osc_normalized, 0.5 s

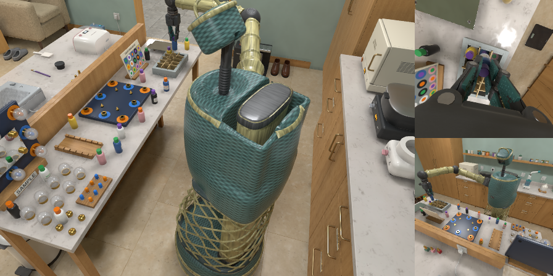R 809 -512 171, 0 0 -100, -93 -38 0, 17. Base. Camera -458 755 1015, 43 -57 -70, -78 -63 2

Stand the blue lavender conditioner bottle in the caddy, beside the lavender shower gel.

[-0.001, 0.004, -0.287, 0.000, 0.000, 0.000, 0.79, 0.000, 0.000, 0.000]
